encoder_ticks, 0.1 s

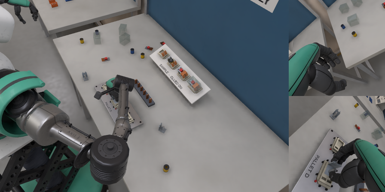R joints 107 86 -114 129 102 -45 -39, 378 -210 51, 7 0 -100, 32 95 2, 18, tips 15 30 124, 23 62 126, 6 62 125, -10 41 59, -21 41 53. L joints 73 116 -60 126 105 -53 -4, 377 412 185, 1 0 -100, -97 26 -1, 39, tips 15 -20 124, 21 -74 125, 4 -74 125, -12 -75 122, -28 -77 109. Torso joints 256. Base. Camera -35 -720 846, 49 40 -77, 65 -76 2
3267,3028,748,3512,3209,1538,1602,18,15,30,124,23,62,126,6,62,125,-10,41,59,-21,41,53,2874,3370,1362,3477,3243,1443,2008,39,15,-20,124,21,-74,125,4,-74,125,-12,-75,122,-28,-77,109,256,0,0,2048

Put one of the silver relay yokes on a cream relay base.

3262,3021,748,3496,3234,1535,1586,3,16,35,123,23,58,124,6,61,124,-10,42,59,-21,41,54,2875,3371,1362,3478,3243,1443,2007,40,15,-19,124,21,-74,125,4,-75,125,-12,-75,122,-27,-77,109,255,0,0,2048
